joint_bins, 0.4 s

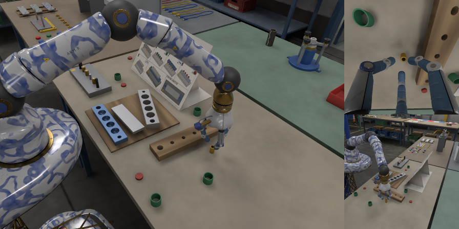R joints 17 61 -31 71 34 56 -101, 544 -321 65, 1 0 -100, 67 74 1, 34, tips 0 -25 147, 22 12 147, -22 13 147. Torso joints 577. Base. Camera -30 -622 707, 57 50 -64, 68 -73 3

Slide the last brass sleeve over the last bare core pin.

125 140 125 125 136 121 126 62 128 128 128 128 128 128 128 128 128 127 128 128 128
